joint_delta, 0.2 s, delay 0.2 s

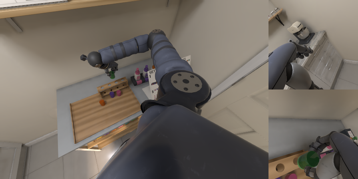R joints 83 56 -95 111 54 -105 128, 501 -340 239, 0 0 -100, 28 -96 0, 31, tips 15 24 124, 24 71 125, 6 69 125, -10 43 56, -22 42 51. L joints 47 110 -46 141 44 -56 78, 429 420 391, 32 11 -94, -88 -32 -34, 96, tips 15 12 123, 21 -106 124, 4 -106 125, -13 -107 122, -28 -104 102. Torso joints 855. Base. Head -54 55. Camera 93 -58 705, 34 -46 -82, -81 -59 0

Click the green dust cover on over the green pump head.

R505613489469511516502485t502523493i498487497m500489496r500500500l500500500 L499499496501494501504500 T502 B500500500 E500500
